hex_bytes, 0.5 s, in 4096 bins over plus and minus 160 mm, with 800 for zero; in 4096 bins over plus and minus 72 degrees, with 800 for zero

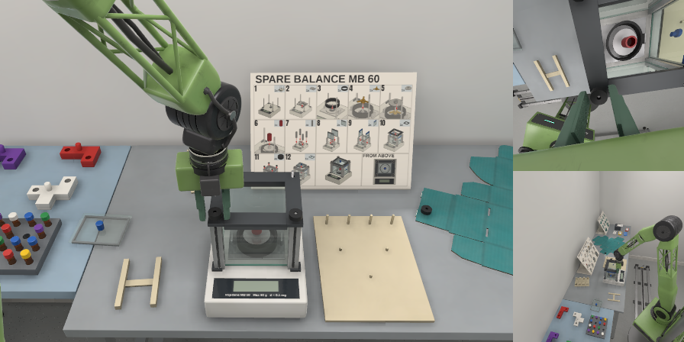R -86 611 606, 0 100 0, 100 0 7, 33. Base. Camera 814, -1 64 77, 100 1 0

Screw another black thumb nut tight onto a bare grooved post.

8008008008007FF319AF5800800800
